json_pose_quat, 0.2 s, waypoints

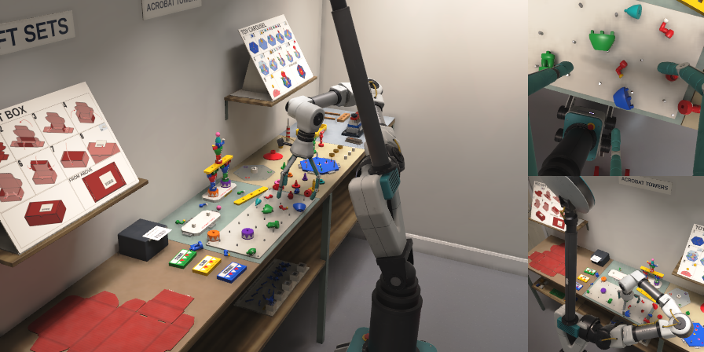R 434 -163 78, 17 10 -98, -31 -94 -15, 133, tips 0 -74 200, 62 36 200, -64 37 200. Camera -228 1682 1002, 35 -84 -40, -92 -39 0
{"arm": {"position": [0.434, -0.163, 0.078], "rotation": [0.065, -0.981, 0.164, -0.078], "gripper": 0.133, "thumb": [0.000, -0.074, 0.200], "index": [0.062, 0.036, 0.200], "middle": [-0.064, 0.037, 0.200]}}

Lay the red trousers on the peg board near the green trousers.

{"arm": {"position": [0.434, -0.169, 0.082], "rotation": [0.053, -0.984, 0.155, -0.065], "gripper": 0.114, "thumb": [0.000, -0.063, 0.200], "index": [0.052, 0.030, 0.200], "middle": [-0.055, 0.032, 0.200]}}
